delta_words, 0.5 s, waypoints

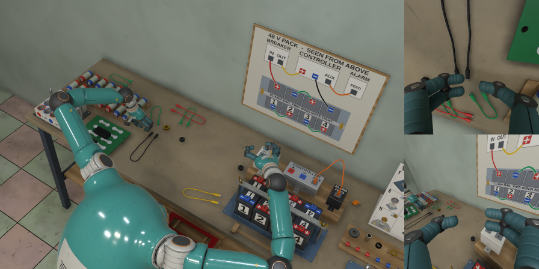R 292 1291 1160, -15 24 96, 99 1 15, 42, tips 0 -30 130, 12 29 130, -12 29 131. L -199 1554 1486, 32 95 6, -81 24 53, 22, tips 0 20 130, 12 -19 131, -12 -19 130. Base. Camera 1603, 4 73 68, 100 -5 0

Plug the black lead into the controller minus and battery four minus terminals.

R right 0 open 1t500500500i500501500m500501500 L right 27 near 4 cw 17 open 1t500500500i500500500m500500500 B500500500
